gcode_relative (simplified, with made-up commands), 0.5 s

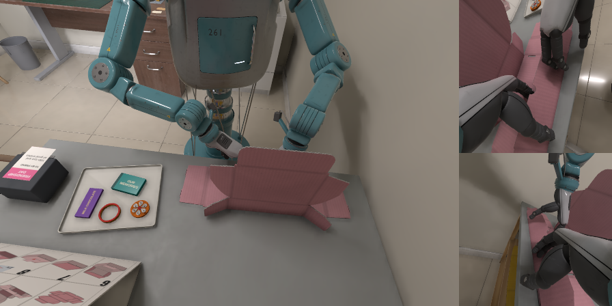R 471 -30 766, -10 23 -97, 70 70 9, 52, tips 15 14 124, 21 80 126, 4 80 125. L 552 89 773, -22 29 -93, -58 73 37, 75, tips 15 -1 125, 18 -90 126, 4 -91 125. Base. Camera 886 -167 1333, -61 17 -77, 21 98 5

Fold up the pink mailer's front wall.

T1 G91 G1 X-0.3 Y-0.8 Z17.3 A-0.6 B-0.5 C-0.7 S57.9
T1 M100 (middle) 0.6 -1.4 -0.1
T2 G91 G1 X0.0 Y0.0 Z0.0 A0.0 B0.0 C0.0 S80.3
T2 M100 (index) 3.5 -2.8 -1.0
